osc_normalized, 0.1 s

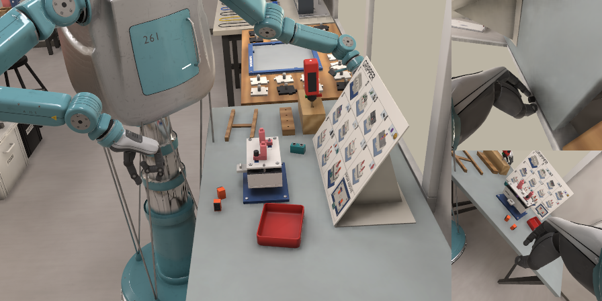R 332 -251 952, 0 0 -100, 57 82 0, 18, tips 15 24 125, 15 70 126, 6 43 74. L 387 651 814, 43 43 -80, -71 71 0, 11, tips 15 -28 124, 15 -66 125, 7 -43 74. Base. Camera 1217 -763 1599, -65 56 -51, 69 72 -9

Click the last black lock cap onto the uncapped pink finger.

[0.000, 0.000, 0.000, 0.000, 0.000, 0.000, 0.63, 0.000, 0.000, 0.000, 0.000, 0.000, 0.000, 0.000, 0.000, 0.000, 0.000, 0.000, 0.000, 0.000, 0.000, 0.000, 0.87, 0.000, 0.000, 0.000, 0.000, 0.000, 0.000, 0.000, 0.000, 0.000, 0.000, 0.000, 0.000]
